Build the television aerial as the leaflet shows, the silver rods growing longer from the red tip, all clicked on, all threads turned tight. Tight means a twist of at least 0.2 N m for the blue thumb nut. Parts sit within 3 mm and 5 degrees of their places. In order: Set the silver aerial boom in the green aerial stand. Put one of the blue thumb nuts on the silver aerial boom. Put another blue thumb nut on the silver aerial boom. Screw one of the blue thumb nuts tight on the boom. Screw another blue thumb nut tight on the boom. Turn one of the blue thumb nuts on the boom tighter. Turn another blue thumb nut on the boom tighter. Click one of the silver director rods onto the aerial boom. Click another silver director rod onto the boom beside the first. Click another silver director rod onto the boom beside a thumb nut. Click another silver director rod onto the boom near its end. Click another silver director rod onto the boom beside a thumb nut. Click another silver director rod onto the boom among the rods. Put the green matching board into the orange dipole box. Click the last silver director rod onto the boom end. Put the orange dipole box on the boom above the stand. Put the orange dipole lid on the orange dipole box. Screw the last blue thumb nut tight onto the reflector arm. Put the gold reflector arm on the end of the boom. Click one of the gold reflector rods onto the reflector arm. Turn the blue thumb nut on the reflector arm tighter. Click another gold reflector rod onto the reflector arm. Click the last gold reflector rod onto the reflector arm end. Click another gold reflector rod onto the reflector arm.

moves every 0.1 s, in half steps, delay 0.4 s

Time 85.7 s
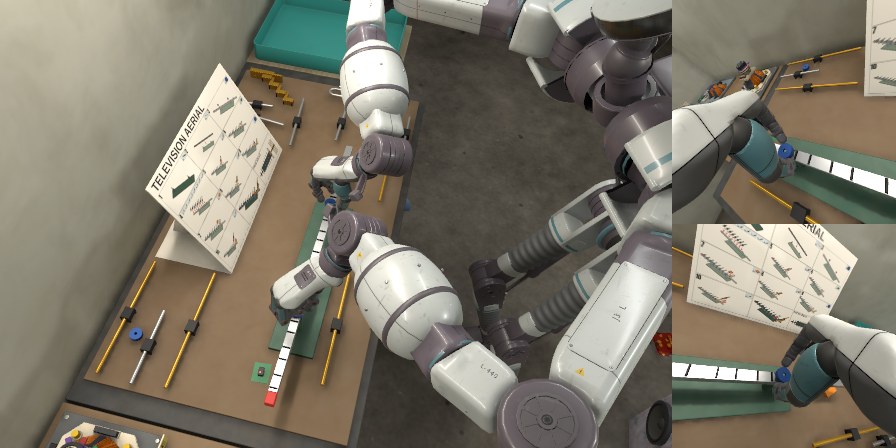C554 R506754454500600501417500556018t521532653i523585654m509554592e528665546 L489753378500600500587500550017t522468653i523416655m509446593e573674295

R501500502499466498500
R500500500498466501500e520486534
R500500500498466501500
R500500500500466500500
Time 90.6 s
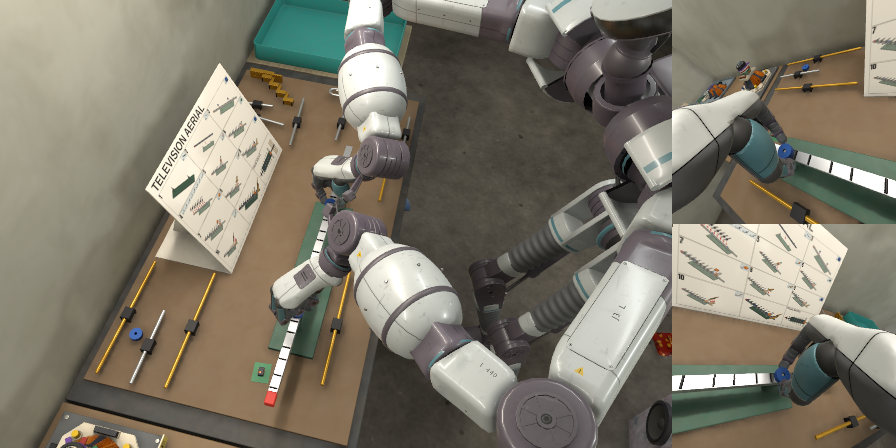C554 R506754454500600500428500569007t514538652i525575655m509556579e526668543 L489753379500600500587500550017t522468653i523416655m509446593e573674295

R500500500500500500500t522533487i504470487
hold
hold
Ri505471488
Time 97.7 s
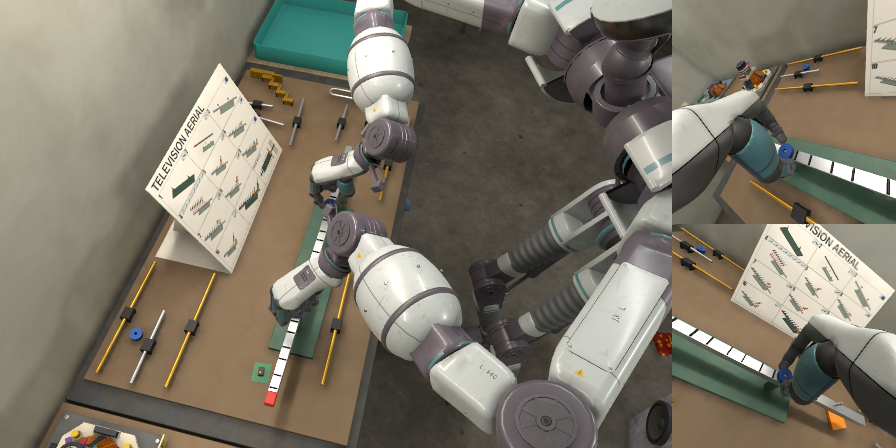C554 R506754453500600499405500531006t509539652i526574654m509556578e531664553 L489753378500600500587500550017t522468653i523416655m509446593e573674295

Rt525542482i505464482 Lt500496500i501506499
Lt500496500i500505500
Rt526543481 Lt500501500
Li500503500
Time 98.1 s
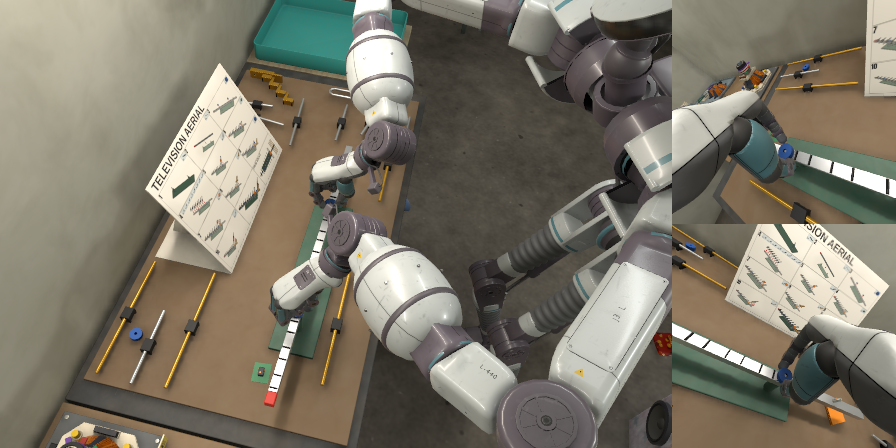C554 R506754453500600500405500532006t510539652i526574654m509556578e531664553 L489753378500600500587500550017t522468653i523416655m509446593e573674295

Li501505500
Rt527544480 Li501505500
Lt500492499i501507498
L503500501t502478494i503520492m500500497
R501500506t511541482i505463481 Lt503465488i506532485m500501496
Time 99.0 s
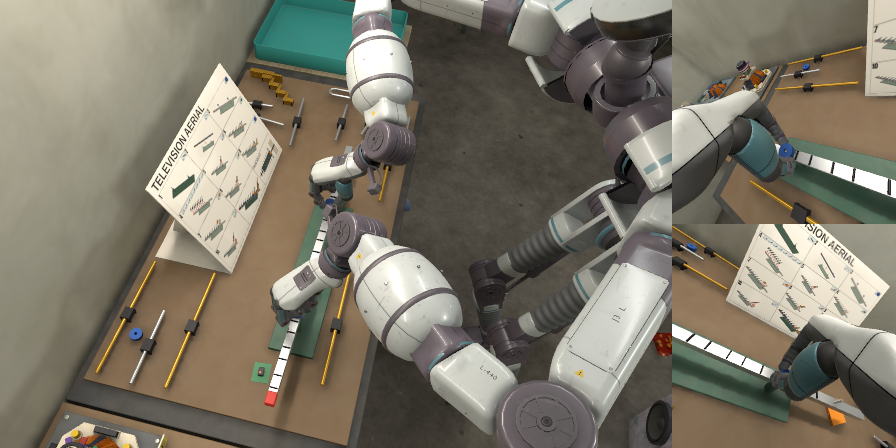C554 R506754452500600500405500532000t534548650i525571654m509556578e531664553 L489753378500600501587500550009t522466653i524426654m509446590e573674295

L502496499500536500500m500500496e528486476
L502498499500536500500
L502498499500538500500i507537482m500500496
L502498499501538502500
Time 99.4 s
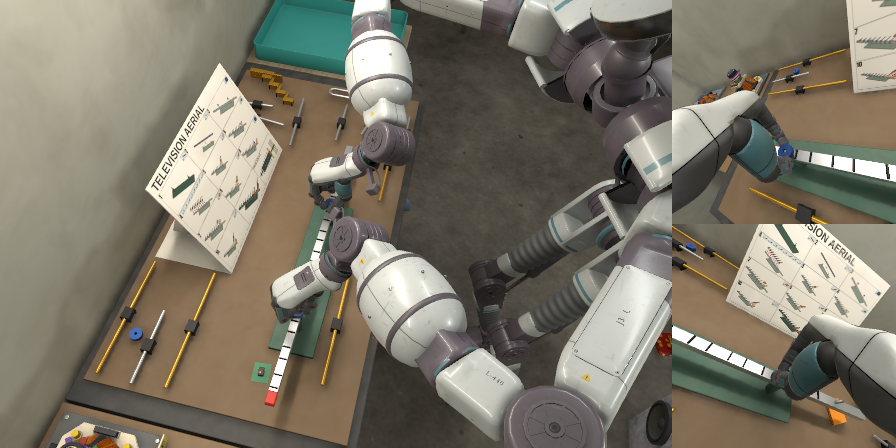C554 R505754452500600499406500533000t532548651i526569653m509556578e531664552 L489753378500600500594500533008t520464652i524426654m509446585e576673292

L503498498501538502500
L503498498500538500500t508461484m500498498e523484484
L501498497500538500500
L502498499502536499500
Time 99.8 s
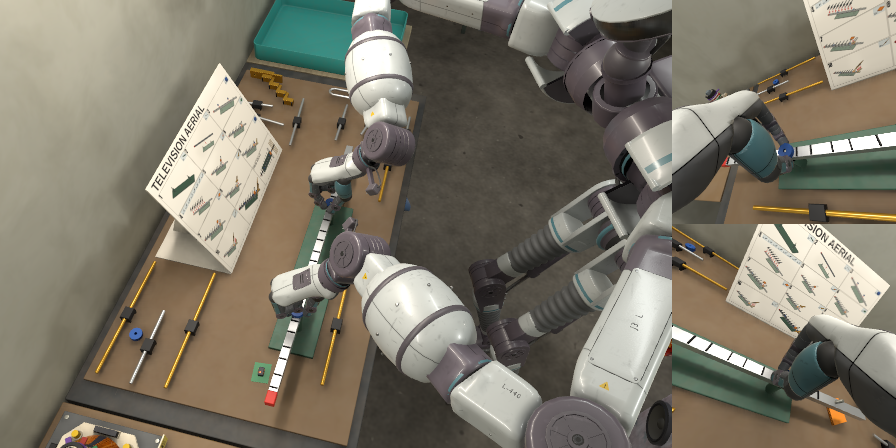C554 R505754452500600499406500533000t532548651i526569653m509556578e531664552 L489753379500600500600500506008t520464652i524426654m509446581e581671288

L503498498502536499500
L503498498500538500500
L503498498500538500500e506476494
L503498498500538500500
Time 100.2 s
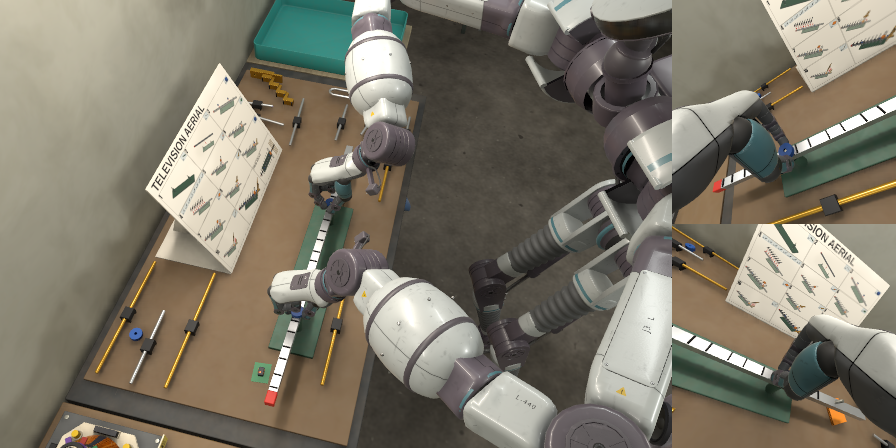C554 R505754452500600499406500533000t532548651i526569653m509556578e531664552 L489753379500600500598500478008t521464652i524425654m509444579e585669286

L503498498499538498500
L502498496499536498500
L502498496500536500500
L503498498500538500500
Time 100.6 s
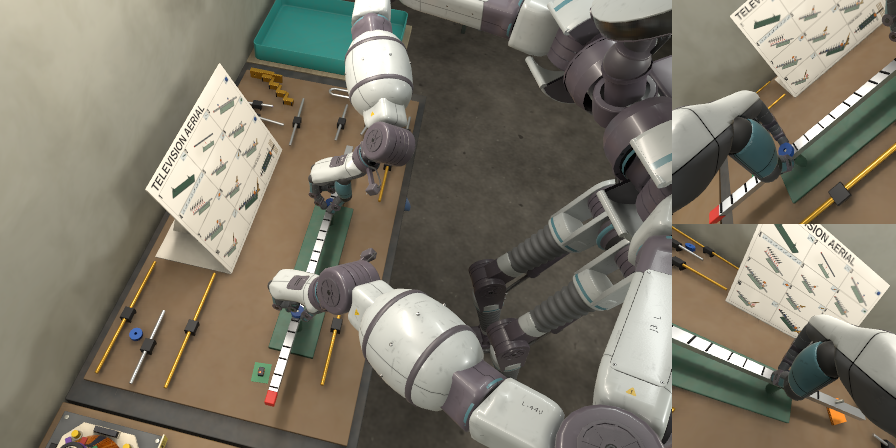C554 R505754452500600499406500533000t532548651i526569653m509556578e531664552 L489753379499600500588501452008t521463652i524425654m509444579e586665285

L502498496499538498500
L502498496499538498500e491504505
L502498496500534500500
L502498496500522500500
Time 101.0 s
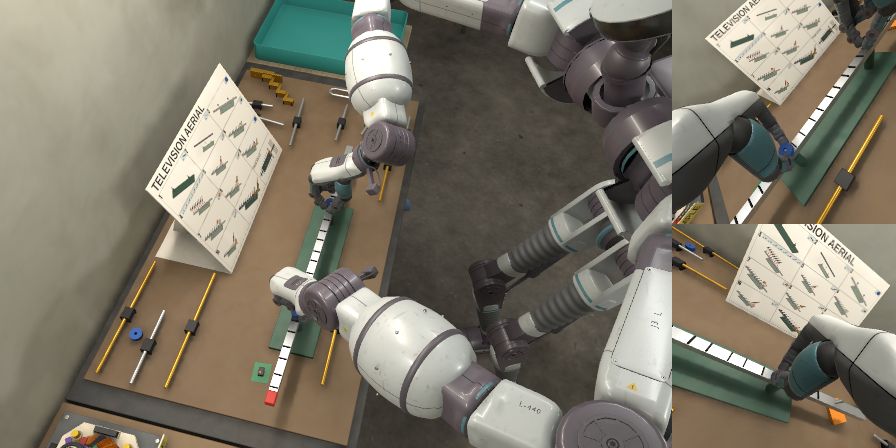C554 R505754452500600499406500533000t532548651i526569653m509556578e531664552 L489753379499600500571501430008t521463652i524424655m509444579e585663285

L502498496
hold
hold
R501498502500500500500 L501498502500500500500
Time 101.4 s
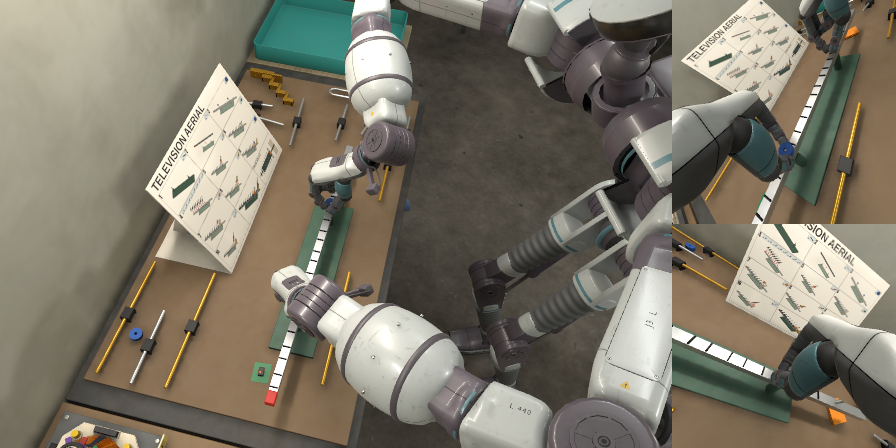C554 R505754452500600499406501533000t532548651i526569653m509556578e531664552 L489753379499600501553501415008t521463652i524424655m509444579e584665286

hold
R504498507t498533484i506468483 L503498501
Ri505472485
hold
hold
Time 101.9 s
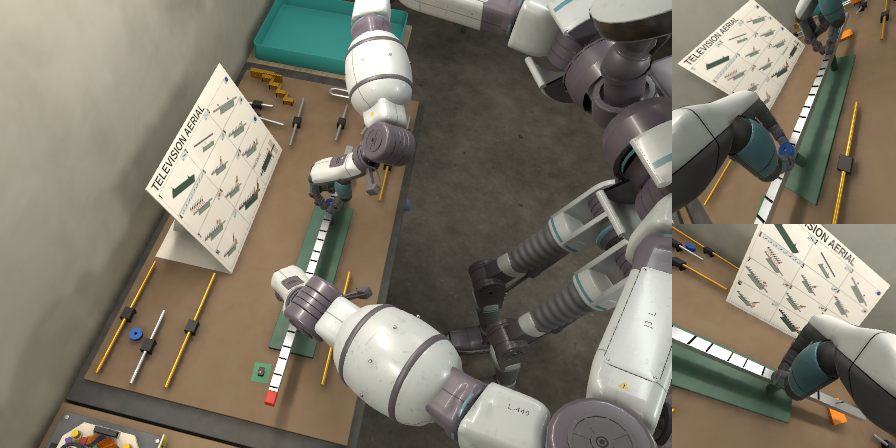C554 R505754451500600499406501533000t528549650i526564651m509556578e531665552 L489753379500600501553501415008t521463652i524424655m509444579e583666286

Rt499532484
R501500502500500500500t499531484i505473484 L501498502500500500500
Rt499530484i505474485
hold
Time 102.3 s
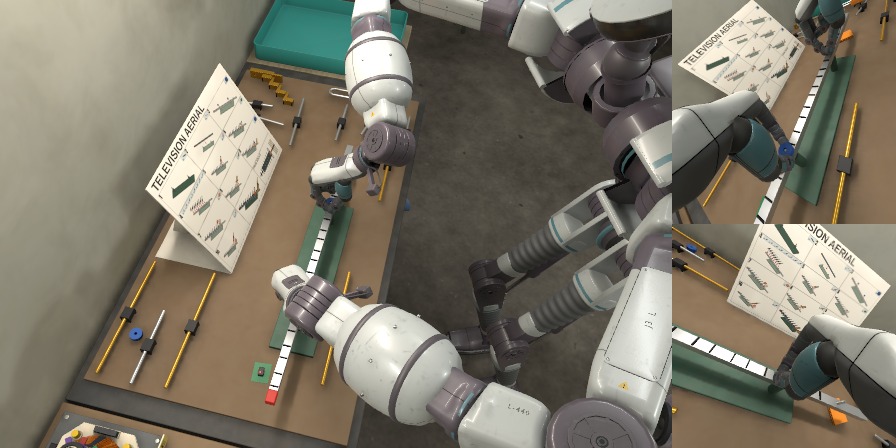C554 R506754451500600499406500533000t528549651i526563651m509556578e531665552 L489753380500600501553501415008t521463652i524424655m509444579e583666286

Rt500528485i505476486
Rt499523488i504481489
R500500500t499518490i504485492m500500501 L500500500
Rt498513492i503490494m500499502
Rt496508495i499494497m500499503
Rt496508495i496495497m500499503
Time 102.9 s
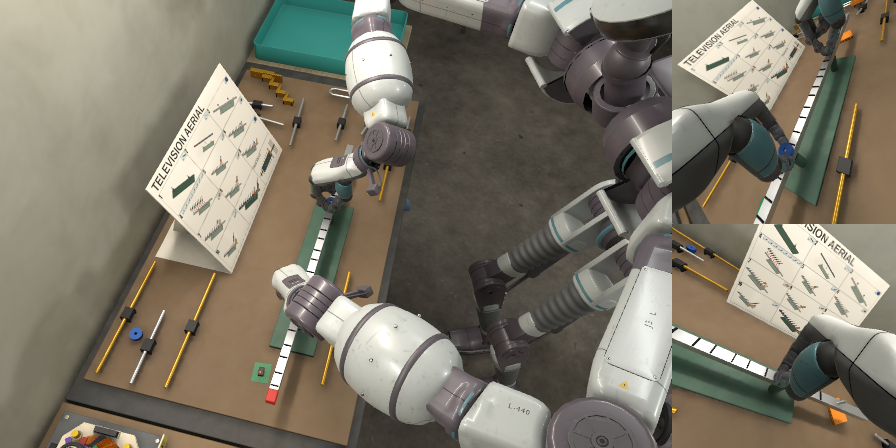C554 R506753451500600499406500533000t527549650i526563651m509556578e531665552 L489753380500600502553502415008t521463652i524424655m509444579e583666286

Rt496506496i499496498 Lt505476492i504525490
Rt496492501i499512504m500499505 Lt501496499i501504499
Rt495472504i497532506m500500508 Lt500501500i500499500
Rt496465504i494539505m500500508
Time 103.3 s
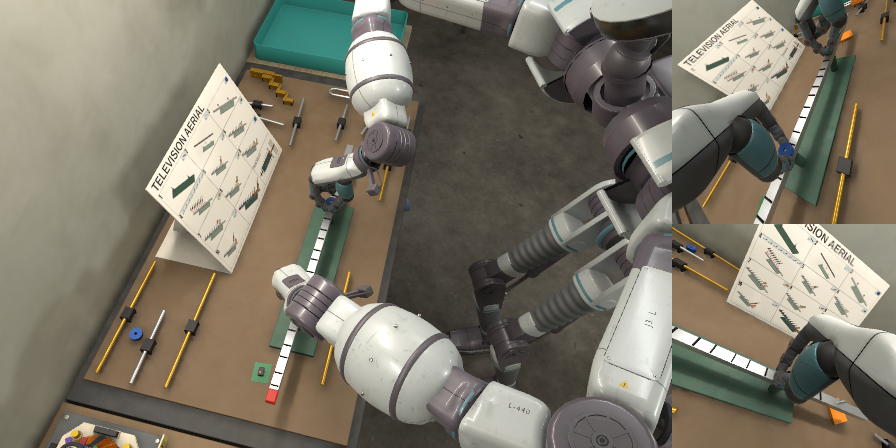C554 R506753451500600499406500533000t527548648i527564650m509555581e530665552 L489753380500600502553502415008t521463652i524425655m509444579e583666286

Rt498472502i495527501m500500507 Lt501500500
Rt499488501i497510499 Lt501500500i500500499
Rt499498501i499501499 Lt500503500i499497500
Ri500498500 Lt501505500i499493500m500501506
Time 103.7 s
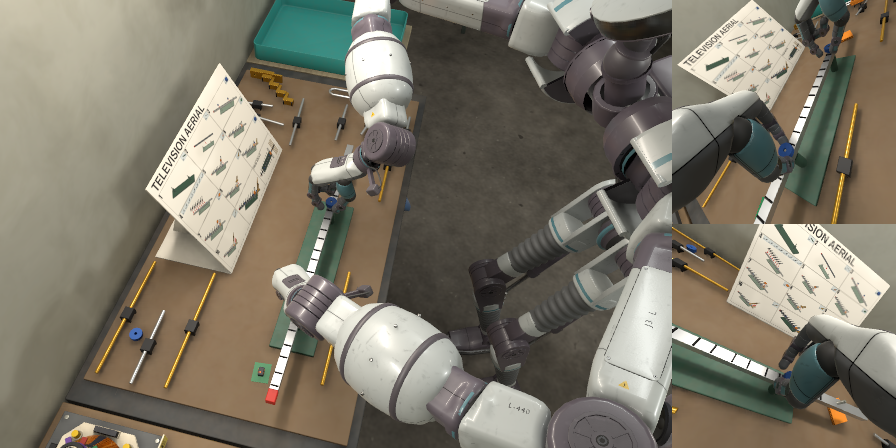C554 R506753451500600499406500533028t522525652i524593656m509554589e530665552 L489753380500600502553501415012t520465653i524422655m509444579e583666286

Rt500502500 Li499493500m500502509
Rt500502500i500498499 Lt500501501i499497500m500502509
Lm499500507
Rt500502500i500499499 Lt500498500m499499504
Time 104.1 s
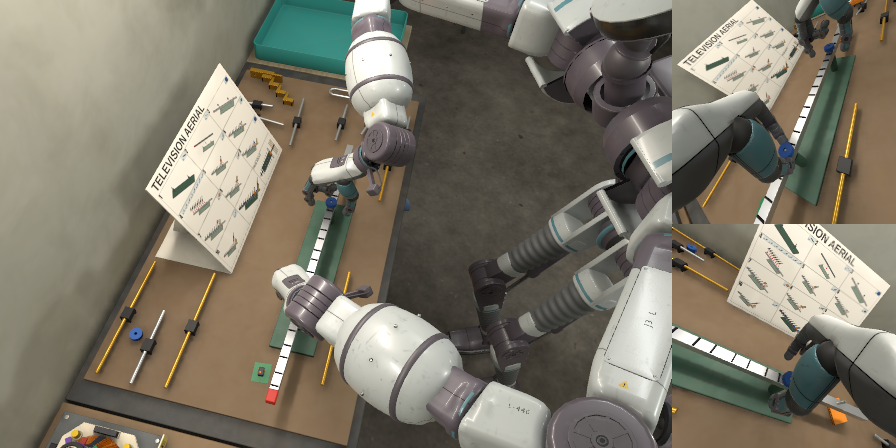C554 R506753451500600499406500533044t521514653i521602655m509554593e530665552 L489753380500600501553501415016t521468653i523419655m509445580e583666286

Ri500499500 Lm500500503
Lm500500502
hold
Rt500501501i500499500 Lm500499501
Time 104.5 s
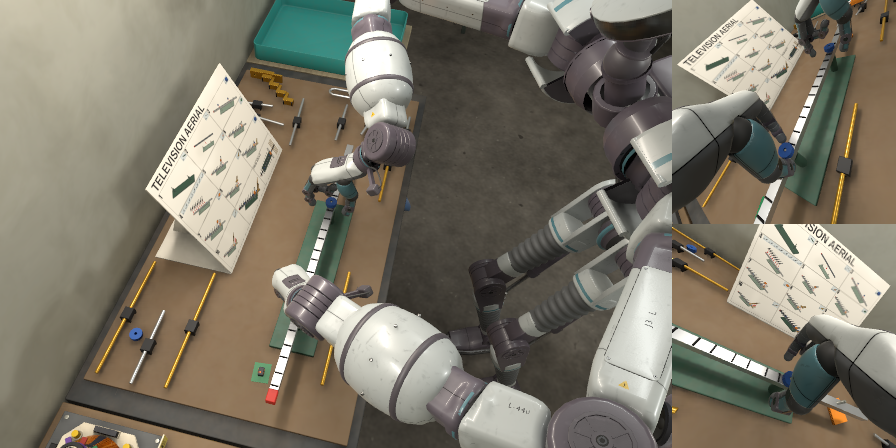C554 R506753451500600499406500533041t521515653i522600655m509554593e530665552 L489753380500600501553501415018t521469653i523415655m508446590e583666286

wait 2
L501500497500494500500
L500500493497480499500
R502494503 L498498489497468499500
R503476512503500501500 L499498494497464499500
R505462520 L502498499498464501500e505482497
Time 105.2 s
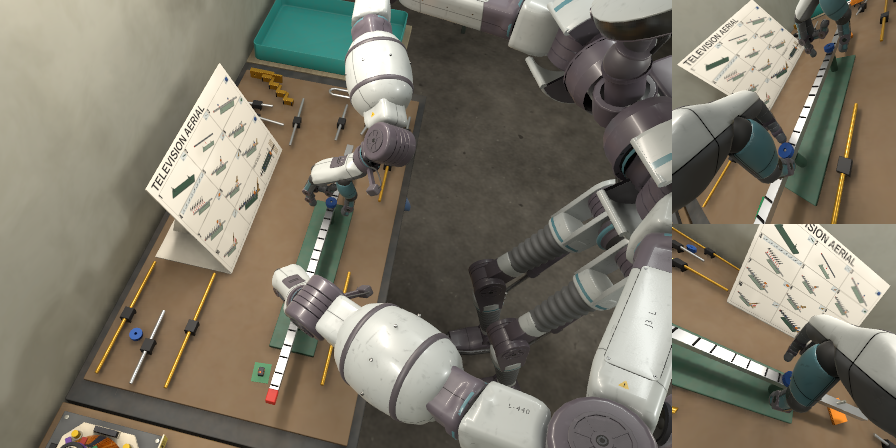C554 R506753451500600499406500533039t521517654i522599655m509554593e530665552 L489753380500600501554501416017t521468653i523415655m509446593e584666286

R508458521 L503500501500464500500
R508466530 L500500500500462500500
R510482552502496499500e537484555 L500502500500462500500
R508494577502494499500e557484580 L500498500498464501500
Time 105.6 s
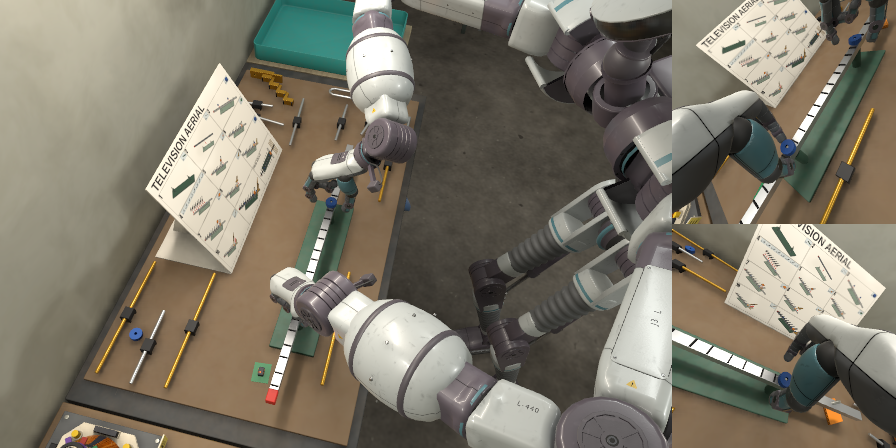C554 R506749453500600500406500533039t521517654i522599655m509554593e532662554 L489753378500600500573500432017t521468653i523415655m509446593e585662285

R505498595499490498500e582494598 L501498502498464501500
R500498605499488498500e599498609 L502500503500462500500
R493500609500488500500e608500603 L498498501500462500500
R482502606500488500500e611504592 L500500500498464501500
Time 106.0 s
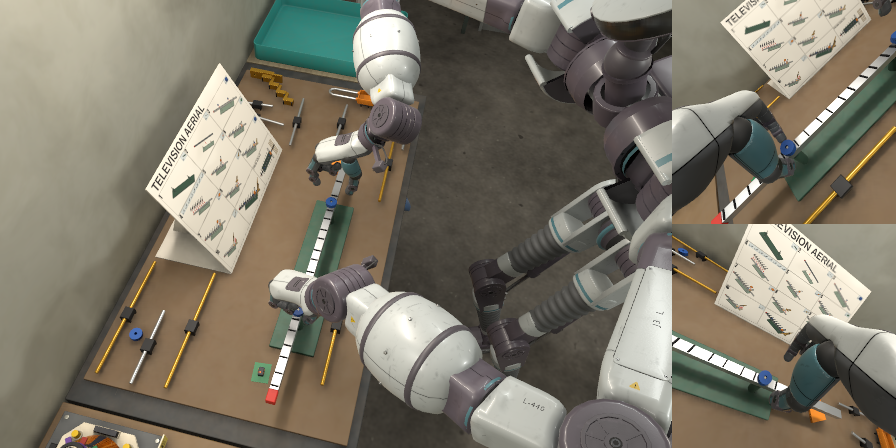C554 R508744464500600501405500531039t521517654i522599655m509554593e540659566 L489753378500600500589500455017t521468653i523415655m509446593e586663285

R472508602500488500500e608508580 L500502500498464501500
R462510601500488500500e601504568 L500500500500464500500
R457510600500488500500e592506553 L500502500500462500500e479510515
R451512594500488500500e579512544 L500502500498462501500
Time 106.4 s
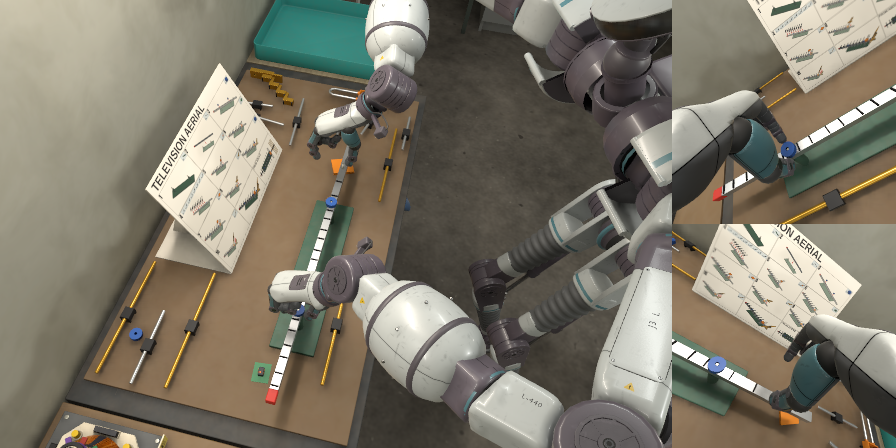C554 R507744487501600500402500522039t521517654i522599655m509554593e563659588 L489753378500600500598500482017t521468653i523415655m509446593e585667286

R444514589498488501500e559504528 L498498501498464501500
R437520586498488501500 L501502502497464499500
R429518580501488502500 L500502500499464498500
R424518571501488502500 L498500501499464498500e471504522
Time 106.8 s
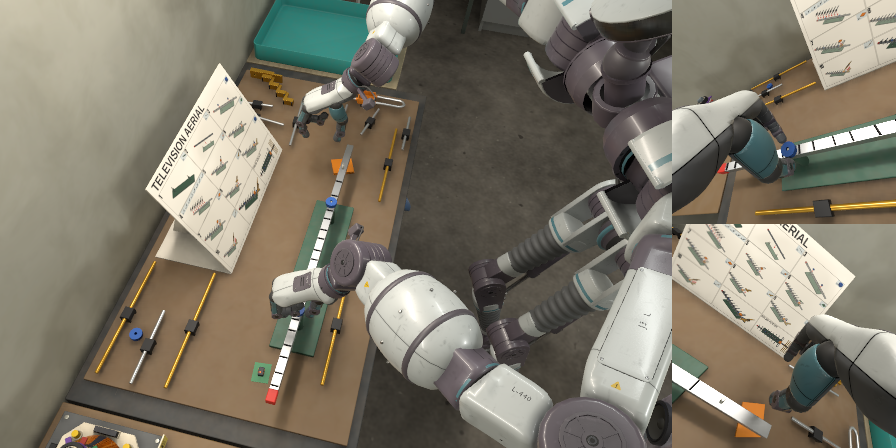C554 R498746509501600500401501512039t521517654i522599655m509554593e582660600 L489753378499600501599500510017t521468653i523415655m509446593e581669288

R419520567500488500500 L500502500499464498500
R417522563500488500500 L500500500497470499500
R414524558499488503500 L501500502497484499500
R414524556499488503500 L498500501t501499501
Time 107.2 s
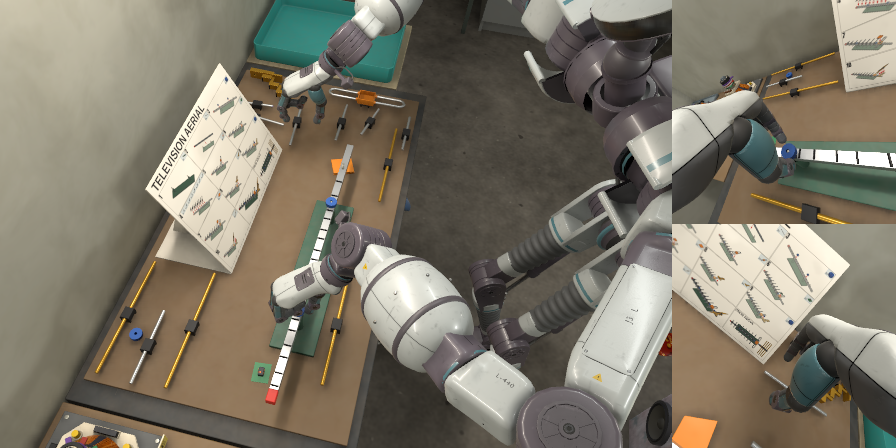C554 R483751526501600500400501503039t521517654i522599655m509554593e587661602 L489753378500600501593500537018t521469653i523415655m509446593e575671292

R421524551500488500500e460494480 L498500501500500500500
R431524541500490500500e459494478 Lt502499500
R446526530501492502500e462498479 Lt502498500
R464530521
